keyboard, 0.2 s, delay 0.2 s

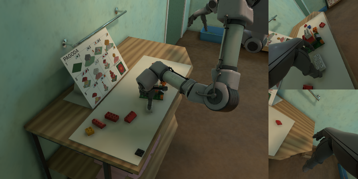R 402 590 1479, 6 100 8, -77 -1 63, 96, tips 15 -12 123, 26 105 124, 5 106 125, -16 106 122, -40 102 103. L 78 763 947, 1 100 0, -10 0 -100, 54, tips 15 1 125, 25 -93 126, 5 -44 74, -11 -40 66, -27 -38 59. Base. Camera 1583, 0 59 81, 100 0 0

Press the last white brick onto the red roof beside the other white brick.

L> z29 thumb 0 7 -2 index 1 -7 -2 middle 0 -42 38
